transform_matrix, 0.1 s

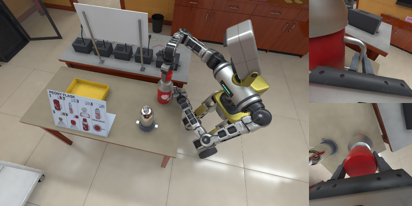R 369 -281 309, 0 0 -100, -74 -67 0, 74. L 270 -274 110, -14 -93 -34, -99 15 0, 12. Base. Camera 702 365 1089, -19 -50 -85, -94 33 2
right matrix: 0.671 -0.742 0.004 0.369 -0.742 -0.671 0.001 -0.281 0.002 -0.004 -1.000 0.309; gripper: 0.074
left matrix: -0.054 -0.988 -0.141 0.270 -0.335 0.151 -0.930 -0.274 0.941 -0.003 -0.339 0.110; gripper: 0.012
base: 0.000 0.000 0.000

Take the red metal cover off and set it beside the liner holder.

right matrix: 0.671 -0.741 0.003 0.369 -0.741 -0.671 0.001 -0.281 0.001 -0.002 -1.000 0.314; gripper: 0.060
left matrix: -0.054 -0.989 -0.141 0.270 -0.334 0.151 -0.930 -0.274 0.941 -0.003 -0.338 0.110; gripper: 0.000
